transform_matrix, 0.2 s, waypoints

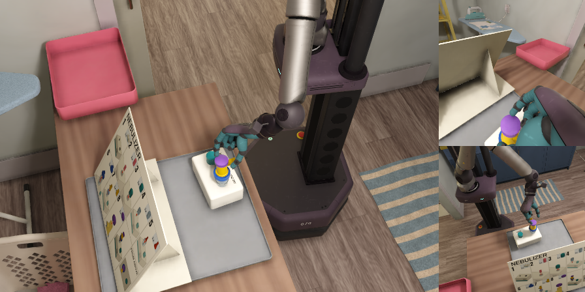R 381 414 217, 40 36 -85, 65 -76 -2, 29, tips 16 15 124, 15 76 125, 7 43 70, -10 42 60, -22 41 55. Base. Camera 488 1184 1345, -7 -58 -81, -99 13 -1
matrix: 0.648 0.650 0.398 0.381 0.543 -0.760 0.357 0.414 0.534 -0.015 -0.845 0.217; gripper: 0.029; thumb: 0.016 0.015 0.124; index: 0.015 0.076 0.125; middle: 0.007 0.043 0.070; ring: -0.010 0.042 0.060; little: -0.022 0.041 0.055
base: 0.000 0.000 0.000

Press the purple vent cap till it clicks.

matrix: 0.641 0.649 0.409 0.368 0.547 -0.761 0.350 0.427 0.539 -0.001 -0.843 0.212; thumb: 0.016 0.016 0.124; index: 0.015 0.077 0.125; middle: 0.007 0.044 0.073; ring: -0.010 0.042 0.062; little: -0.022 0.041 0.057
